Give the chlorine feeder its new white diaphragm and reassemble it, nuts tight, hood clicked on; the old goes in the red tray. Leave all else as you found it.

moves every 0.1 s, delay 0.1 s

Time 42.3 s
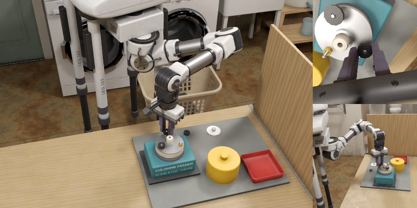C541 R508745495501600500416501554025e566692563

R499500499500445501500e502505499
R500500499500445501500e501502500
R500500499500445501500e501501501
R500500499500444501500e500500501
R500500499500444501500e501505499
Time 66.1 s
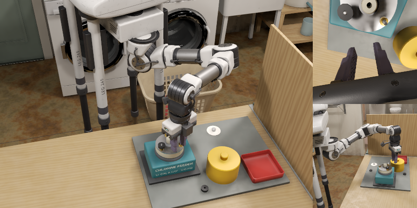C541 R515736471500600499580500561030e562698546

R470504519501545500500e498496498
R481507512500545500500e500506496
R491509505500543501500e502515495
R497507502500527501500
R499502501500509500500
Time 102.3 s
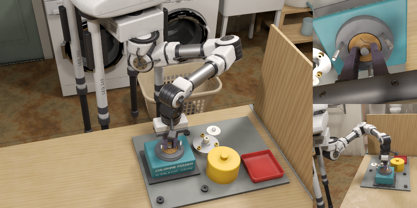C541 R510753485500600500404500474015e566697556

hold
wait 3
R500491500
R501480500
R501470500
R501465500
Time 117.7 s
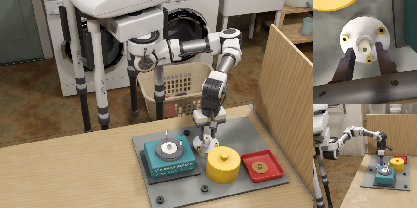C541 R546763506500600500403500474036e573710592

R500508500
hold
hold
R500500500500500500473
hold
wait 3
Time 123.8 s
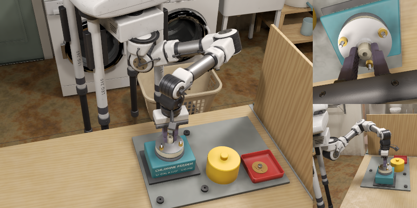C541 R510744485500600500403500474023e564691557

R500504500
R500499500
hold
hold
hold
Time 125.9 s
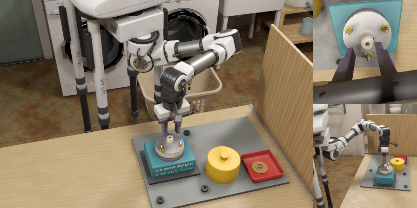C541 R512738488500600500410500456036e565691560

R521504544500483501500
R522510546501483500500
R522517545501483500500
R520524541500483500500
R517533535500483500500
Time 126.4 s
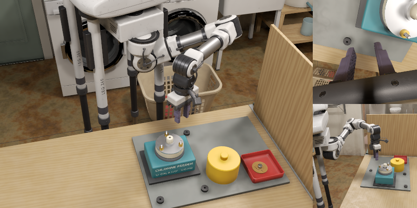C541 R522742510500600500429500430033e569691588

R513540529501483500500e501518535
R509544519501483500500
R505544510501483500500
R502535505500483500500
R500524501500485500500
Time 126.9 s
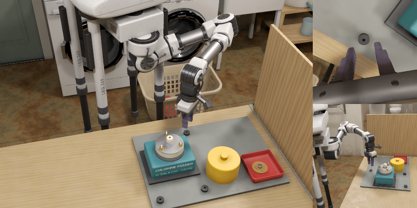C541 R529763524500600500455500411033e569700604

R499512500500491500500
hold
hold
R500500500500500500500
R500501500
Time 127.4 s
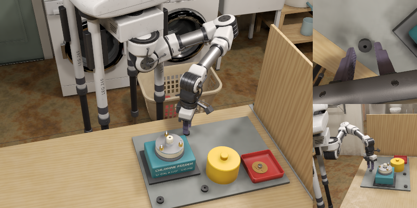C541 R529770524500600500469500405033e570701604

R500505500
R500508500
R500510500
R500509500
R500506500
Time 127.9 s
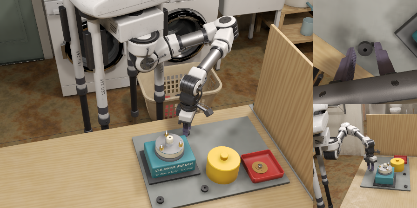C541 R529774524500600500469500405033e570702603

hold
hold
R500500500500500500477
hold
hold
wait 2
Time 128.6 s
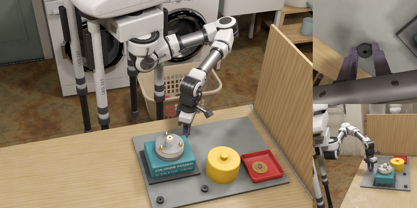C541 R529775524500600500469500405025e570703603

hold
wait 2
R500489500500494500500
R500477500500488500500
R500464497500484500500
R500456493500482500500
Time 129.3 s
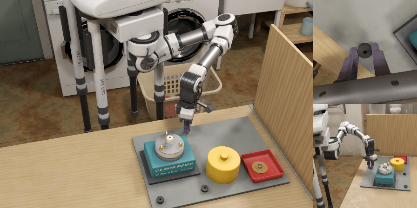C541 R529768524500600500480500402024e569700604

R497454485501481501500e498486486
R495457477501480501500e502493474
R494463468501480500500e504496462
R492468462500481500500e502494455
R490474457500481500500e497487453
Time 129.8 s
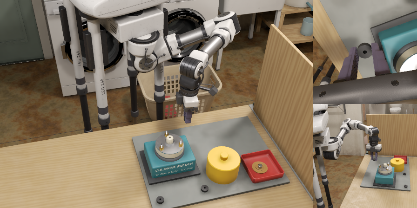C541 R527745512500600500516500401024e568692594

R490480455500481500500e494489451
R489486453500481500500e494497450
R490491454500481500500e491496453
R492496462500480500500
R494501473500482500500
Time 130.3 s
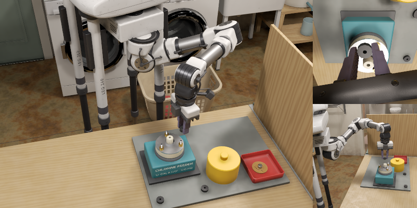C541 R521736488499600501550501414024e566688568

R497507485499488499500
R499512495499495500500
R500509500
R500503500500500500500
R500500500
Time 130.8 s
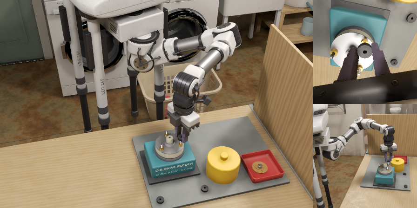C541 R520739482499600500563500422024e563686561

hold
hold
R500501500
hold
R500503501
R500504501
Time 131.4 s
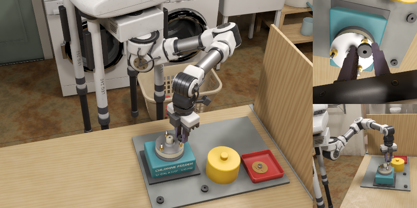C541 R520740482500600500563500422024e563686561

R500505500
R500505500
R500506500
R500505500
R500504500
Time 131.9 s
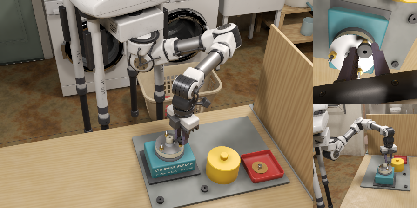C541 R520743482500600500563500422024e564687561

R500504500
R500505500
R500505500
R500500500
hold
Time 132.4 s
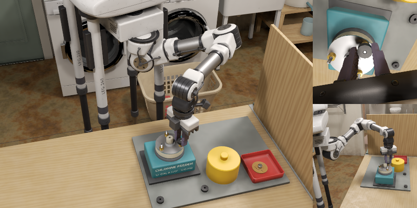C541 R520744482500600500563500422024e564688561

hold
hold
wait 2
R500500500500504500500
R501501500500523500500
R501501500500543500500
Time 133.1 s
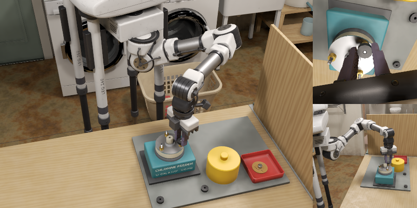C541 R520744482500600500557500418024e564688561

R501502500499553500500
R500502500499555500500e506522494
R500502500499556500500
R500502500499556500500
R500502500499555500500
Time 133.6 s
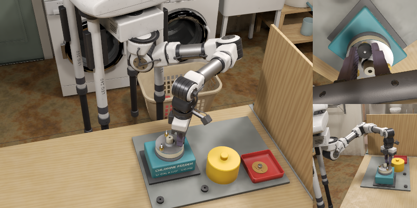C541 R520744482500600500463500407024e567697558

R500502500499555501500e502511498
R500502500499556501500e501505500
R500502500499556501500
R500502500500556501500e501501501
R500502500500556501500
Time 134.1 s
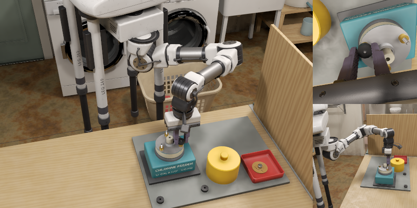C541 R520744482500600500401500484024e568703557

R500502500499556501500e500498502
R500502500500555500500e500497502
R500502500500555500500
R500502500500556500500e501501501
R500502500499556500500e500499501
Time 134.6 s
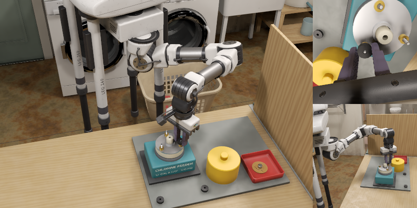C541 R520744482500600500436500577024e568703557

R500502500499555500500e501504500
R501502500499556501500e501500503
R501502500499556501500
R501501500499555500500e500498502
R501501500499555500500e500498501
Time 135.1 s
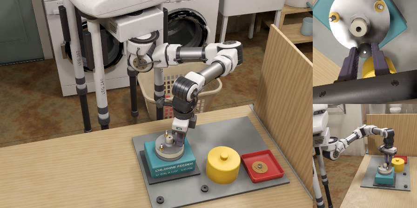C541 R520744482499600500534500594024e568703557

R501501500499556500500e501503500
R501501500499556500500e500499501
R501501500499555500500
R501502500499555500500
R501501500499555500500
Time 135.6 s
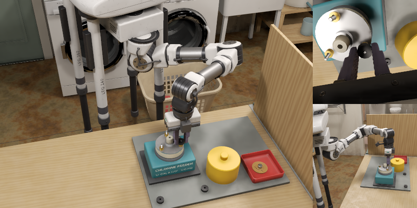C541 R520744482500600500598500518024e568703557

R501501500500551500510
R501501500500532500506
R501501500500512500500
hold
hold
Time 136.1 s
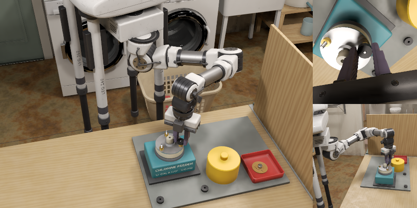C541 R520744482500600500591500459030e568708555

hold
hold
hold
R500500500500477500500
R499499500500454500500
R499499500500445500500e498481506
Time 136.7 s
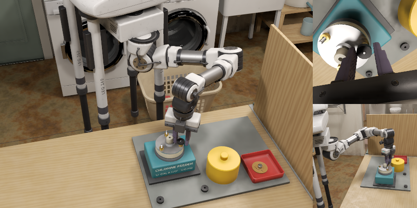C541 R520744482500600500598500482030e568708555

R500500500501445500500
R501500500501445500500
R500499500500445500500
R500500500500445500500
R500500500500445501500
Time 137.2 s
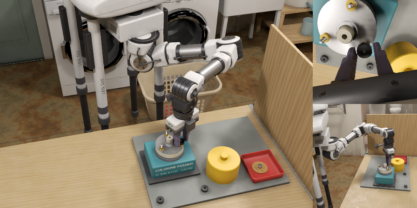C541 R520744482500600500566500575030e567698558

R500500500500444501500
R500500500501444500500e498493502
R500500500501445500500
R500500500501445500500e501502500
R500499500500445500500e501502500
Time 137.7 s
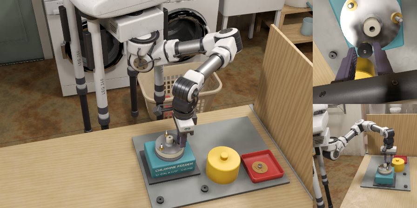C541 R520744482500600500469499595030e565691560

R500500500500445500500e501504499
R500500500501445500500e499498500
R500500500501445500500e500499500
R500500500501445500500e500499500
R500501500500445500500e501502500
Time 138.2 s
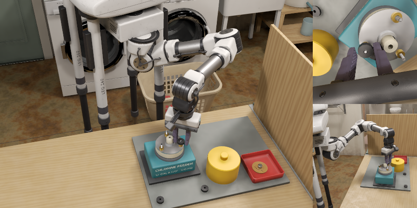C541 R520744482500600500402500522030e565692560

R500500500500445500500e500501500
R500500500501445500500e500502499
R500500500501444500500e500501499
R500500500501444500500e499497501
R500500500501445500500e500499500
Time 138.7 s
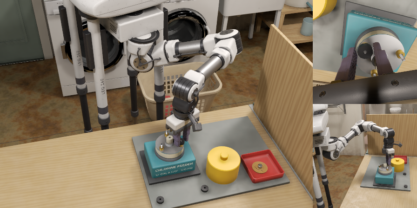C541 R520744482499600500432500427030e566692560

R500500500501445499500e500500500
R500500500500445499500e501503499
R500500500500445500500
R500500500501448500500
R500500500501453500480
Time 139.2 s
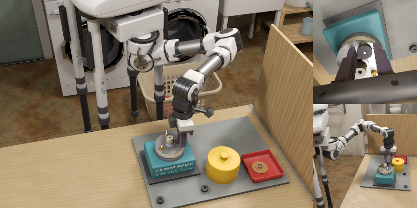C541 R520744482500600500528500404030e565691560

R500500500500469500500e496490503
R500500500500485500500
R500500500500495500500
hold
R500499500500500500500
